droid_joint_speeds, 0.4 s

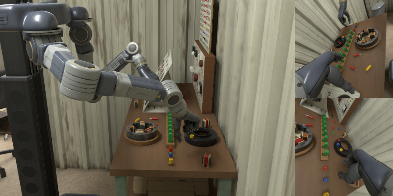R joints 49 81 -106 77 107 -40 -37, 552 -178 80, 0 1 -100, 58 81 1, 13, tips 15 27 124, 15 67 126, 7 43 74, -10 40 66, -22 39 59. L joints 19 11 -4 119 34 -106 -43, 397 185 121, 0 0 -100, -71 71 -1, 96, tips 15 12 123, 21 -106 124, 4 -106 125, -13 -107 122, -28 -104 102. Torso joints 558. Base. Camera 489 -1177 583, -6 94 -33, 100 6 -1

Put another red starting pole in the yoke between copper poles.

[-0.43, -0.15, 0.45, -1.33, 0.47, -0.75, -1.21, 0.87, 0.000, 0.000, 0.000, 0.000, 0.000, 0.000, 0.000, 0.000, 0.000, 0.000, 0.000, 0.000, 0.000, 0.000, 0.000, 0.00, -0.01, 0.00, 0.00, 0.00, 0.00, 0.00, 0.00, 0.000, 0.000, 0.000, 0.000, 0.000, 0.000, 0.000, 0.000, 0.000, 0.000, 0.000, 0.000, 0.000, 0.000, 0.000, 0.002, 0.000, 0.000, 0.000]
